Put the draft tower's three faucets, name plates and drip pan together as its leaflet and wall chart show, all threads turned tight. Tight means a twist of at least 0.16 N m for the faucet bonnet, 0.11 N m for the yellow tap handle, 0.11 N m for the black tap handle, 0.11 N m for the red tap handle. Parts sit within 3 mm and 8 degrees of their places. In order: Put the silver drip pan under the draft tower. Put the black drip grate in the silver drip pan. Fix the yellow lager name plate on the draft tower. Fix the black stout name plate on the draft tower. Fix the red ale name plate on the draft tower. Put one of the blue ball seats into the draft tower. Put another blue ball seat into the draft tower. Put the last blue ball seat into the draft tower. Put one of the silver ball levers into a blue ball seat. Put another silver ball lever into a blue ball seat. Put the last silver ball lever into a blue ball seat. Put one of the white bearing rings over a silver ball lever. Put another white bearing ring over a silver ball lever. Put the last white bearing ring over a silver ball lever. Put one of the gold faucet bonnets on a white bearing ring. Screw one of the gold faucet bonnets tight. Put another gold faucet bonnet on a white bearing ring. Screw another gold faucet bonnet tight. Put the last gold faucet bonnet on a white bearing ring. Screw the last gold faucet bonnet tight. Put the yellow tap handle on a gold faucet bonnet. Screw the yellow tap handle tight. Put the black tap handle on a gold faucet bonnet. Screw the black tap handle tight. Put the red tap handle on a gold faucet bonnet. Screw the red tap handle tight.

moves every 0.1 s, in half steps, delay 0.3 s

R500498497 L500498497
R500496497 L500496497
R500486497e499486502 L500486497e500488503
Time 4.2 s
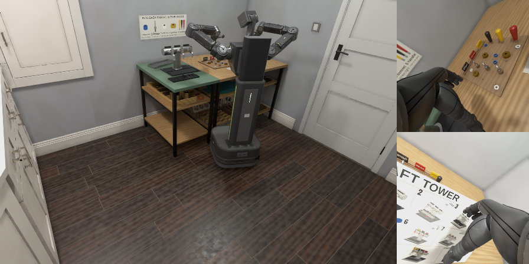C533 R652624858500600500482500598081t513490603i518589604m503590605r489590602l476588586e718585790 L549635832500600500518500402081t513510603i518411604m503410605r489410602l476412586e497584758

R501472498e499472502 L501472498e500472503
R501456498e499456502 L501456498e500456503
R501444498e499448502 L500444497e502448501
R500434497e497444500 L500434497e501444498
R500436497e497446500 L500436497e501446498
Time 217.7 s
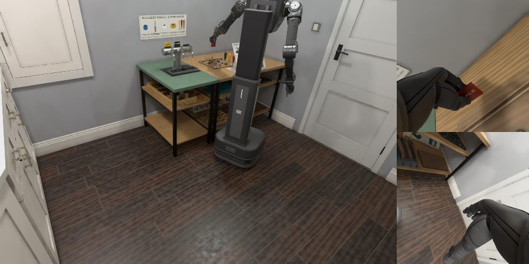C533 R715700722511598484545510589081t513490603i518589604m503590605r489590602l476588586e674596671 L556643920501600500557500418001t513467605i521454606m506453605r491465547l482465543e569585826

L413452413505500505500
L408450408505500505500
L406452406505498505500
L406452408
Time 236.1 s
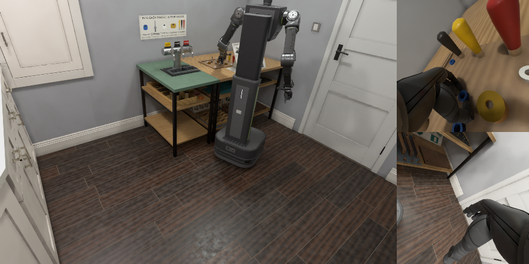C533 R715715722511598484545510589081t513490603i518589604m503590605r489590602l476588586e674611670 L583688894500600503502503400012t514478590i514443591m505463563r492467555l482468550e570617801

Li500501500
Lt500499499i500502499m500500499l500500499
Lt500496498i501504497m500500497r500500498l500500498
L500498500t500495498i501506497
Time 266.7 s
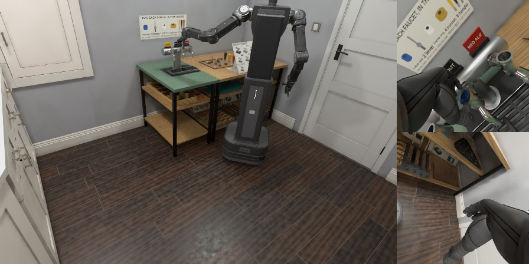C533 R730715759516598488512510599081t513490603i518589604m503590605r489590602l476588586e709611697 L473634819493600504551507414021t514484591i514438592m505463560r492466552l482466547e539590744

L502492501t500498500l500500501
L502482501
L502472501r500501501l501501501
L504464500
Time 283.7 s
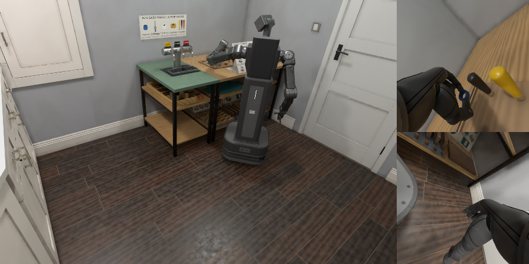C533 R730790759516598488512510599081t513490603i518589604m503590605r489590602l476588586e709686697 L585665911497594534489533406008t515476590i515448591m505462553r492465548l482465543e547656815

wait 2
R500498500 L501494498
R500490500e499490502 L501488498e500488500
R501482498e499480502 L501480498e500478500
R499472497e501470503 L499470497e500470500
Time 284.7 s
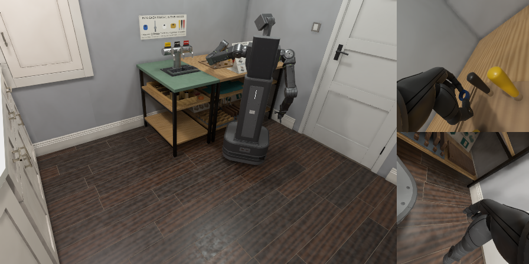C533 R730787759516598488512510599081t513490603i518589604m503590605r489590602l476588586e709684697 L585664910497594534490534407008t515476590i515448591m505462553r492465548l482465543e546654813

R501436498e500442493 L502432497e501444503
R501440498e500444496 L502436497e501444503
R501442498e499444497 L501440498e502446501
R498446499e500446500 L499446497e500446500
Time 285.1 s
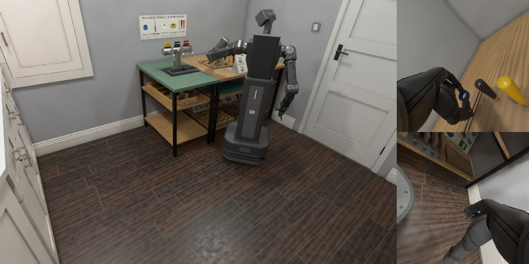C533 R730777759516598488512510599081t513490603i518589604m503590605r489590602l476588586e709673696 L585654910497594534490534407008t515476590i515448591m505462553r492465548l482465543e546644813

R498446499e500446500 L499446497e500446500
R500446500e500446500 L499446497e500446500
R501446498e500446500 L501442498e502446501
R501448498e500446500 L501444498e500446500
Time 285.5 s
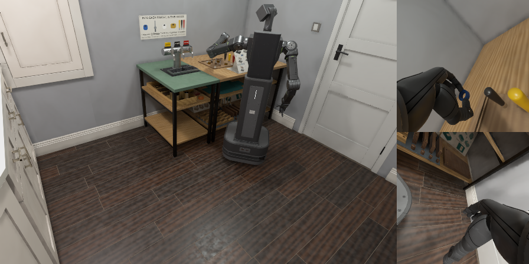C533 R730768759516598488512510599081t513490603i518589604m503590605r489590602l476588586e709666696 L585645910497594534490534407008t515476590i515448591m505462553r492465548l482465543e546637813

R501446498e500446500 L501444498e500446500
R500448500e500448500 L501446498t499494497i501507497r500499499e500446500
R501448498e500448500 L501448498e500448500
R501450498e499450502 L501448498e500448500
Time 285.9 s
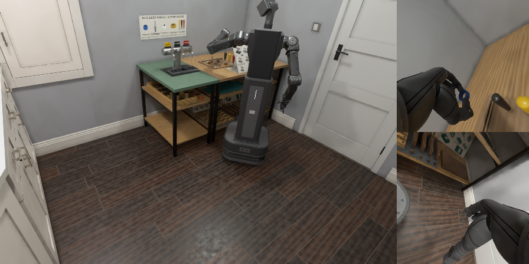C533 R730758759516598488512510599081t513490603i518589604m503590605r490590602l476588586e709654696 L585635910497594534490534407008t515476590i515448591m505462553r492465548l482465543e546625813

R501446498e500446500 L501444498e500448500
R500446500e500446500 L502444497e500446500
R500448500e500446500 L502446497e500446500
R501446498e500446500 L502444497e500446500
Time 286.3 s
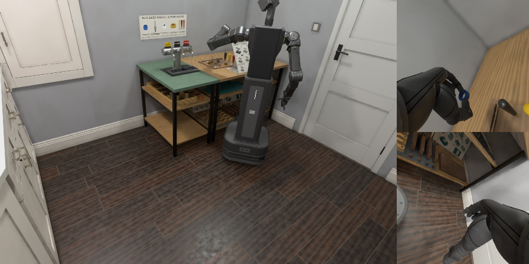C533 R730750759516598488512510599081t513490603i518589604m503590605r489590602l476588586e709648696 L585627910497594534490534407008t514476590i515448592m505462553r492464547l482465543e546619813

R501446498e500446500 L499446497e500446500
R501444498e501444498 L499442497e500446500
R501448498e500446500 L499446497e500446500
R498446499e500446500 L501444498e502446501
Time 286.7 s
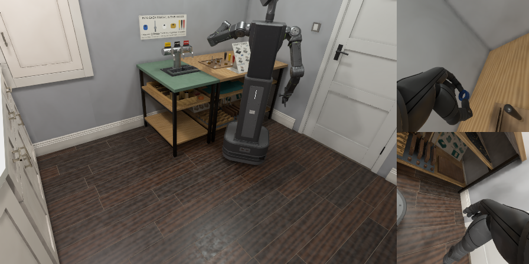C533 R730741759516598488512510599081t513490603i518589604m503590605r489590602l476588586e709638696 L585618910497594534490534406008t514476590i515447592m505462553r492464547l482465543e546609813

R498448499e499448502 L501446498e500446500
R500446500e500446500 L501444498e502446501
R501448498e500446500 L501444498e500446500
R501446498e500446500 L502444497e500446500
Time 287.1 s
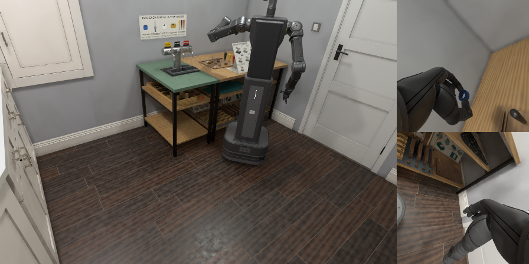C533 R730732759516598488512510599081t513490603i518589604m503590605r489590602l476588586e709629696 L585609910497594534490534406008t514476590i515447592m505462553r492464547l482465543e546600813

R501446498e500446500 L502444497e500446500
R501446498e500446500 L502446497e500446500
R501448498e500446500 L501446498e500446500
R501446498e500446500 L501444498e500446500
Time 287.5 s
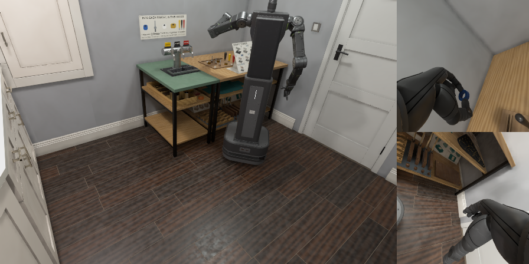C533 R730723759516598488512510599081t513490603i518589604m503590605r490590602l476588586e709620696 L585600910497594534490534407008t514476590i515447592m505462553r492464547l482465543e546591813

R501446498e500446500 L499444497e500446500
R501446498e500446500 L499444497e500446500
R501446498e500446500 L502446497e500446500
R500450500e501448503 L502448497e500448500
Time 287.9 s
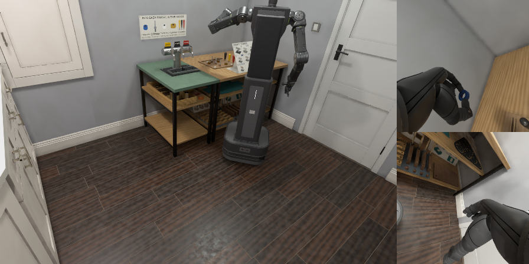C533 R730714759516598488512510599081t513490603i518589604m503590605r489590602l476588586e709611696 L585591910497594534490534407008t514476590i515447592m505462553r492464547l482465543e546582813

R500456500e498452506 L502454497e501450498
R501466498e499460509 L501462498e501458498
R501474498e500470504 L501472498e501468498
R501484498e499482502 L501482498e500480500
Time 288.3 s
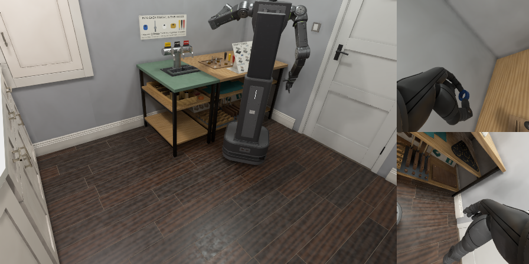C533 R730705759516598488512510599081t513490603i518589604m503590605r489590602l476588586e709602696 L585582910497594534490534407008t514476590i515447592m505462553r492464547l482465543e546573813

Re500492500
hold
hold
L481506481497496501500t501494497
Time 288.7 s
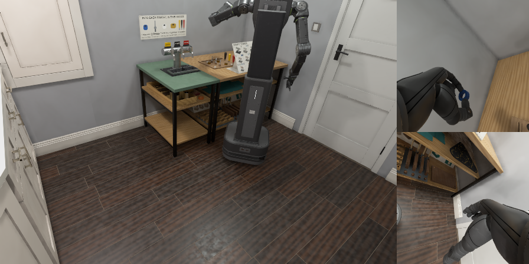C533 R730700759516598488512510599081t513490603i518589604m503590605r489590602l476588586e709596697 L585577910497594534490534406008t514476590i515447592m505462553r492464547l482465543e546567813

L460518463494492501500t501496498i501506498
L435532442492486502500i501505498
R499498497 L417540429492482502500t501497498
L405546418492480502500t501498499m500500501r500500501
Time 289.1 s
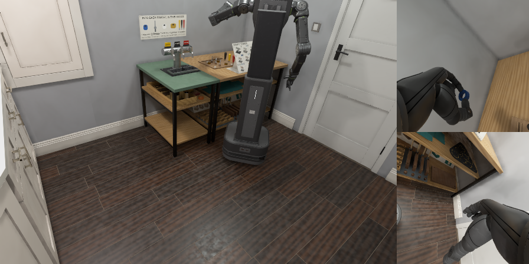C533 R730700759516598488512510599081t513490603i518589604m503590605r489590602l476588586e709596697 L584577909497594534491533406008t514476590i515447592m505462553r492464547l482465543e544566810

L402550416489480502500t500498499i500504498m500500502l500500501e430424413
L409548419489484502500r500500502e447450412
L414546422492488502500m500501502l500501502e470498410
L412548423493490503500t500499499i501504499
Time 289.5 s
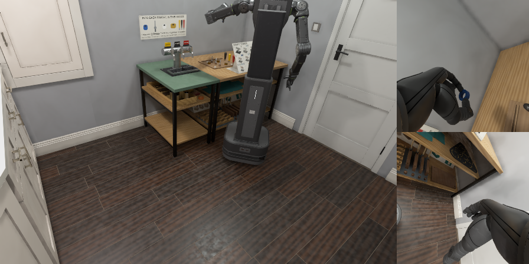C533 R730700759516598488512510599081t513490603i518589604m503590605r490590602l476588586e709596697 L569585897493595529500529404008t515476590i515447592m505462553r492464547l482465543e532558796

L402550419493488503500m500500502r500501501
L395552415492486505500m500500501
L393554411491484504500t499499499m500500501
L393554411491484504500r500500501
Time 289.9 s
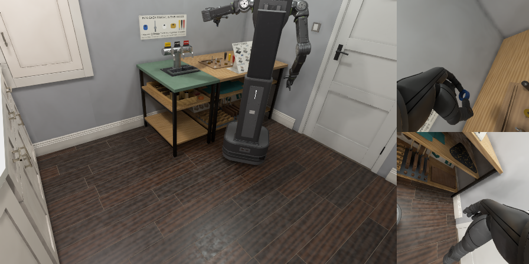C533 R730700759516598488512510599081t513490603i518589604m503590605r489590602l476588586e709596697 L557592886491597525506525403008t515476590i515447592m505463555r492464549l482466545e529558785

L395556412492484502500
L397556413491484504500e514514414
L398558414491482504500l501500501e513506423
L398556414491482504500
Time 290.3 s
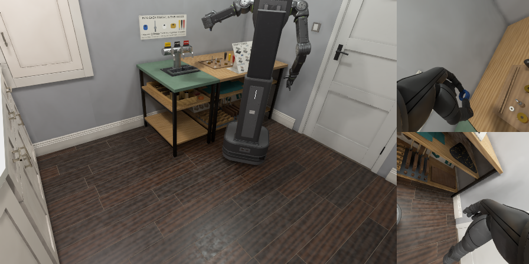C533 R730699759516598488512510599081t513490603i518589604m503590605r489590602l476588586e709596697 L537602870488597519514521403008t514476590i515447592m505463557r492465550l482466545e531568763

L398556414491480504500
L400556415489480502500e527524451
L402556419488478504500
L411554424486476503500
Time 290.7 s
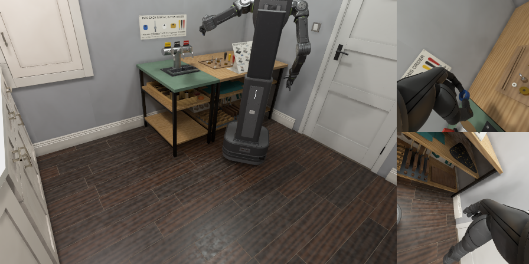C533 R730699759516598488512510599081t513490603i518589604m503590605r489590602l476588586e709596697 L520612855486598513523516404008t514476590i515447592m505463557r492465551l482466546e534569751

L420550432485474505500
L436542445485474505500
L452534460486474503500
L471526475489478502500
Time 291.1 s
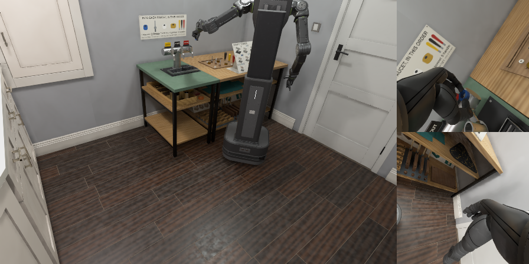C533 R730699759516598489512510599081t513490603i518589604m503590605r489590602l476588586e709596697 L505621842484599506534511406008t514476590i515447592m505463557r492465551l482466546e537572746

L482518487491484504500
L494510494495490504500
L498504499
hold
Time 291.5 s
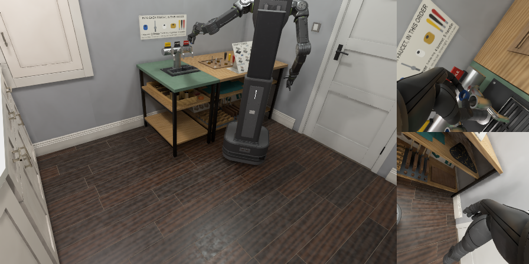C533 R730699759516598489512510599081t513490603i518589604m503590605r489590602l476588586e709596697 L495628834482598495548504412008t514476590i515447592m505463557r492465551l482466546e538574746

hold
hold
hold
hold
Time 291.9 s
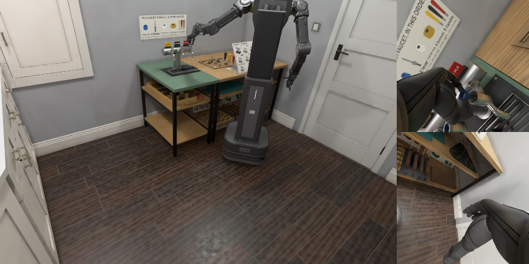C533 R730699759516598488512510599081t513490603i518589604m503590605r489590602l476588586e709596697 L494629833481598493551503414008t514476590i515447592m505463557r492465551l482466546e538575747

L503498502
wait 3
L502508501t500499500i500504498m500500501
L502516501502500501500
L502522501
L502520501
L502514501
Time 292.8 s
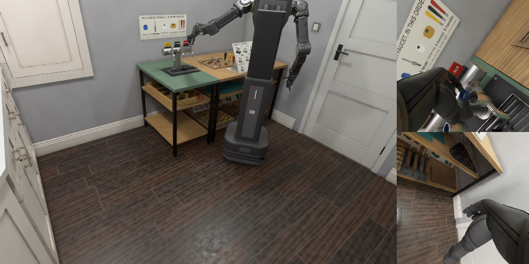C533 R730699759516598488512510599081t513490603i518589604m503590605r489590602l476588586e709596697 L494629834481598493551503414008t514476590i515447592m505463557r492465551l482466546e538575747

L503510499
L504504500
L506502502
L505502503
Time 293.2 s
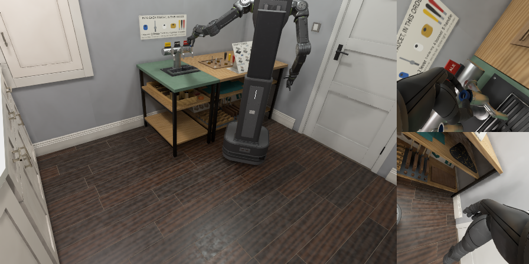C533 R730699759516598488512510599081t513490603i518589604m503590605r489590602l476588586e709596697 L494633834481598493551504414008t514476591i515448592m505463557r492465551l482466546e539577747

L503504502
hold
hold
L502504501505500492500
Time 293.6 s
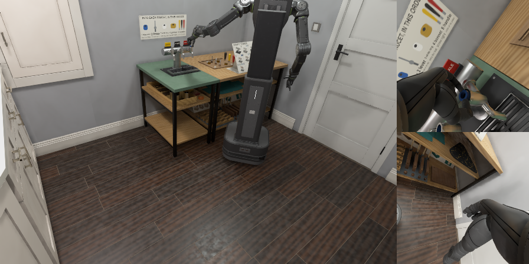C533 R730699759516598489512510599081t513490603i518589604m503590605r489590602l476588586e709596697 L494634834481598493551504414008t514476591i515448592m505463557r492465551l482466546e539577748

L500504500510500485500
L498504499513500480500
L498504499513500480500
L497502501510500485500
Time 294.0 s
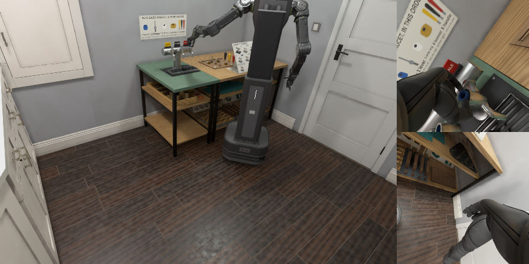C533 R730699759516598489512510599081t513490603i518589604m503590605r490590602l476588586e709596697 L494634834482598494551504414008t514476590i515448592m505463557r492465551l482466546e539577748

L499502502
hold
hold
hold
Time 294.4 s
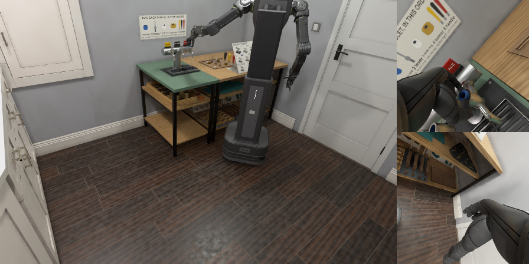C533 R730699759516598489512510599081t513490603i518589604m503590605r489590602l476588586e709596697 L494634834493600501551505414008t514476590i515448592m505463557r492465551l482466546e539576747

Li500502499
Lt499500500i500501500
Lt500501500i500499500
Lt500502500i500498500
Lt500503500i500497500
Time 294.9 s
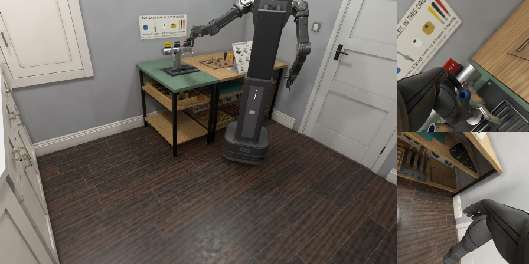C533 R730699759516598489512510599081t513490603i518589604m503590605r489590602l476588586e709596697 L494634834494600502551505414008t514476590i515447592m505463557r492465551l482466546e539575747

Lt500504500i500497500
Lt499507501i498492500m500500502r500500502l500500501
Lt499508501i499493500m500500503r500501502
Li499496500m500500504r500501503l500500502
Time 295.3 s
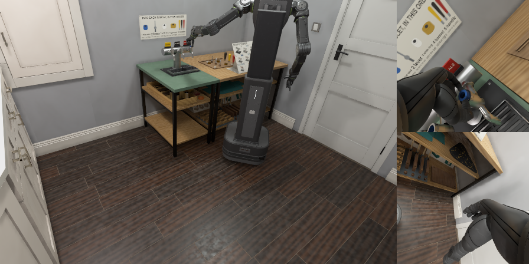C533 R730699759516598489512510599081t513490603i518589604m503590605r489590602l476588586e709596697 L494634834494600502551505414011t514478590i515445591m505463557r492465551l482466546e539576747

Lt500501500
Lt501497500r500500502
Lm500500501l500500501
L503492499r500500501
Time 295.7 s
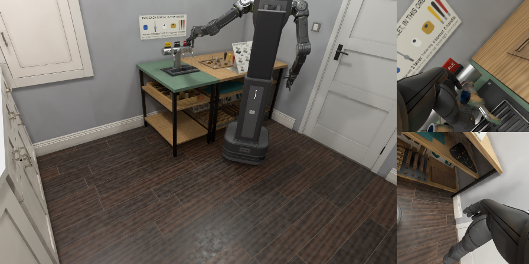C533 R730699759516598488512510599081t513490603i518589604m503590605r489590602l476588586e709596697 L494634834494600502551505414022t513486591i514438591m505463561r492466553l482466548e539576747

L503482499t500499500
L503472499l500501501
L503466499
L503470499
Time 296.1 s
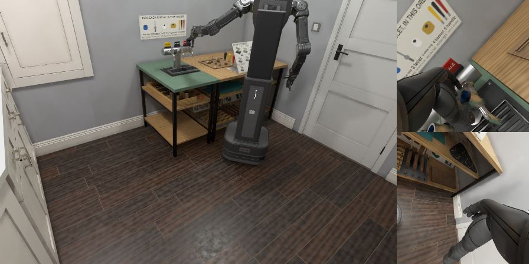C533 R730699759516598488512510599081t513490603i518589604m503590605r489590602l476588586e709596697 L494634834494600502551505414019t514483591i514438591m505463562r492466555l482466549e539576747

hold
hold
L502496501
hold
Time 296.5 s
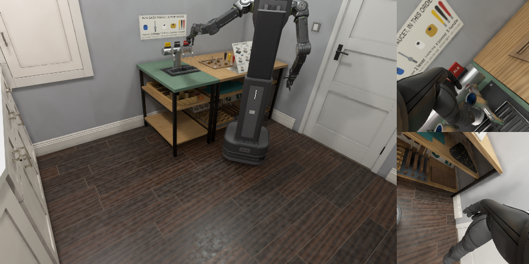C533 R730699759516598488512510599081t513490603i518589604m503590605r489590602l476588586e709596697 L494629834494600502551505414019t514482591i514438591m505463562r492466555l482467550e538574746

hold
L502474501
L498450503e494490498
L475440510498500496500e488490516
L448448519497500493500
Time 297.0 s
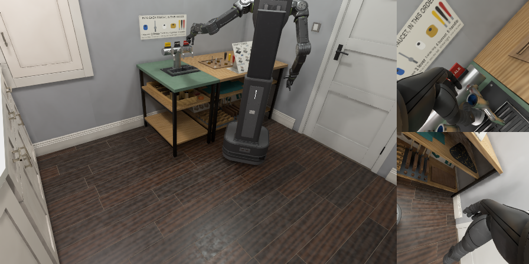C533 R730699759516598488512510599081t513490603i518589604m503590605r489590602l476588586e709596697 L494628834494600502551505414019t514482591i514438591m505463562r492466555l482467550e538574745

L426466527497500493500
L418484533497500493500
L421496531
L431502527
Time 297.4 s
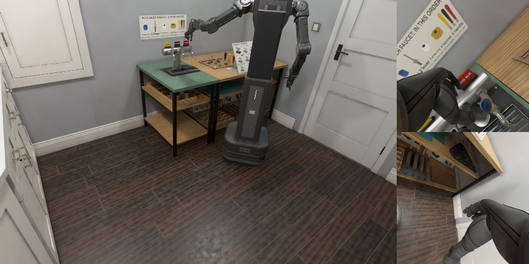C533 R730699759516598489512510599081t513490603i518589604m503590605r489590602l476588586e709596697 L489620836497600501551503414019t514482591i514438591m505463562r492466555l482467550e536572748

L447502521500498500500
L461500513
L477500507
L491498504500500500500
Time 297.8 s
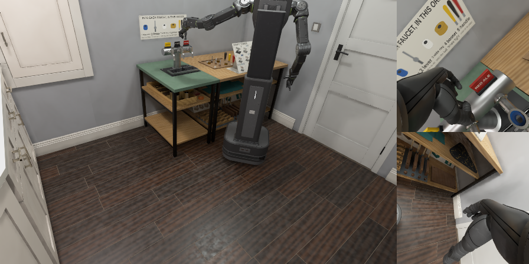C533 R729699759516598488512510599081t513490603i518589604m503590605r489590602l476588586e709596697 L476619841500600500551500414019t514482591i514438591m505463562r492466555l482467550e531568760

hold
hold
hold
hold
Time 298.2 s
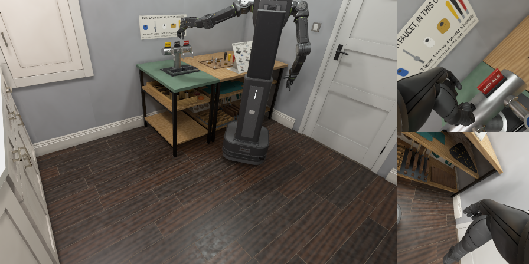C533 R730699759516598488512510599081t513490603i518589604m503590605r489590602l476588586e709596697 L471619842500600500551500414019t514482591i514438591m505463562r492466555l482467550e530566765

Lt500502503i499497504
Lt500509510i498489511
Lt500519513i499479512
Lt500523509i500478507
Lt500518503
Lt499509499i501494499
Lt499505499
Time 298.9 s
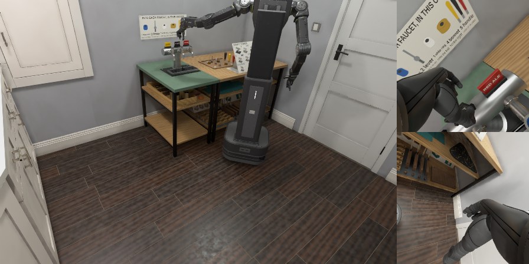C533 R730699759516598488512510599081t513490603i518589604m503590605r489590602l476588586e709596697 L471619842500600500551500414034t514491601i512426603m505463562r492466555l482467550e530566766

hold
hold
hold
hold
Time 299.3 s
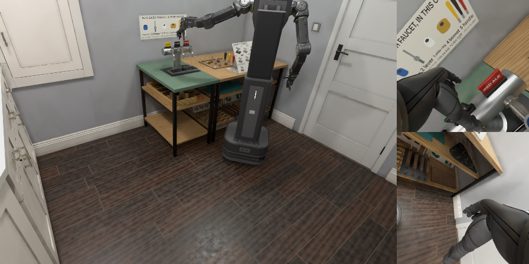C533 R730699759516598488512510599081t513490603i518589604m503590605r489590602l476588586e709596697 L471619842500600500551500414059t513509603i513412604m505463562r492466555l482467550e530566765

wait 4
L523486505500504500500t500493502i500503501
L546474513500508500500t500487502i500509501
L577466520500514500500t500485501i500512501
L602468527500516500500t500489500i500509500
L620478531500520500500t500492499
L631490533500524500500t500490500i500505499e506506475
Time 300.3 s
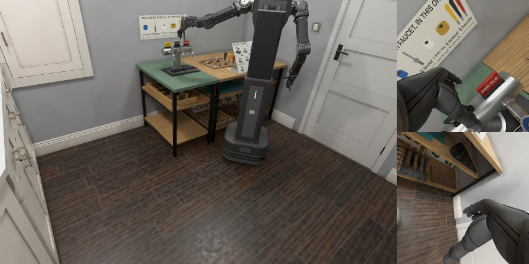C533 R730699759516598488512510599081t513490603i518589604m503590605r489590602l476588586e709596697 L476617843500600500549500413048t513502605i513420606m505463562r492466555l482467550e530566762

L636502536498524499500t500488500i500509499e505506484
L636512536499524497500t500489500i500510500e506508494
L636518536499520497500t500491500i500511500e506512502
L637520535501518498500t500500499i500502500
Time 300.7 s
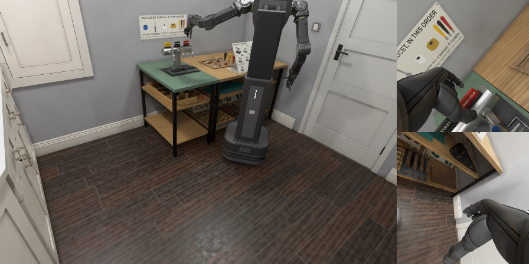C533 R730699759516598488512510599081t513490603i518589604m503590605r489590602l476588586e709596697 L495613849499600500538500408030t513489605i513429606m505463562r492466555l482467550e531568758

L637522535501516498500t500497499i500506499m500500498r500500499l500500499
L636524536501516498500t500497500i500505500m499500500r500500501l501500500
L631524536501514498500t500497500m500500501l500500501
L628524534499512497500t500500501i500501500m500500501r500500501l500500501
